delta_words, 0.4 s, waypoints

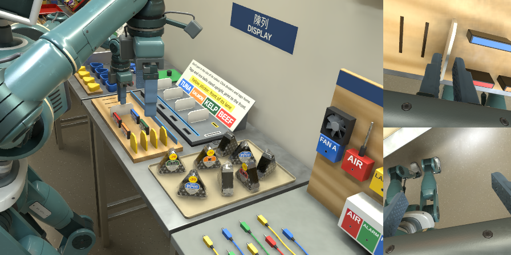R -68 312 652, 0 100 0, 25 0 -97, 110. L -222 639 1285, 0 100 0, 49 0 -87, 16. Base. Camera 725, 3 50 86, 100 -7 0

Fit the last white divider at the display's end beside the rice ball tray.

R right 0 L down 36 tipaway 0 B500500500
